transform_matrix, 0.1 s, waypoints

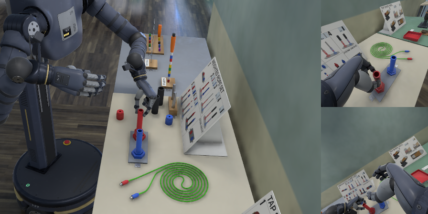R 456 -378 452, 25 89 -39, 97 -25 5, 49, tips 15 15 124, 21 79 126, 4 79 125, -12 80 122, -27 82 110. L 519 -103 147, -7 -45 -89, -99 13 2, 11, tips 16 -28 124, 16 -63 126, 7 -45 64, -10 -43 57, -21 -42 52. Base. Camera 930 -1209 1024, -23 78 -58, 93 34 9
right matrix: 0.056 0.967 0.250 0.456 0.386 -0.252 0.888 -0.378 0.921 0.046 -0.387 0.452; gripper: 0.049; thumb: 0.015 0.015 0.124; index: 0.021 0.079 0.126; middle: 0.004 0.079 0.125; ring: -0.012 0.080 0.122; little: -0.027 0.082 0.110
left matrix: -0.110 -0.991 -0.074 0.519 -0.884 0.132 -0.449 -0.103 0.455 0.016 -0.890 0.147; gripper: 0.011; thumb: 0.016 -0.028 0.124; index: 0.016 -0.063 0.126; middle: 0.007 -0.045 0.064; ring: -0.010 -0.043 0.057; little: -0.021 -0.042 0.052
base: 0.000 0.000 0.000

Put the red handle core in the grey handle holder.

right matrix: 0.056 0.967 0.250 0.456 0.386 -0.252 0.887 -0.378 0.921 0.047 -0.387 0.452; gripper: 0.050; thumb: 0.015 0.014 0.125; index: 0.021 0.079 0.125
left matrix: -0.120 -0.990 -0.080 0.519 -0.882 0.143 -0.448 -0.103 0.455 0.017 -0.890 0.147; gripper: 0.000; thumb: 0.016 -0.034 0.123; index: 0.016 -0.057 0.124; middle: 0.007 -0.045 0.065; ring: -0.010 -0.042 0.058; little: -0.021 -0.041 0.053
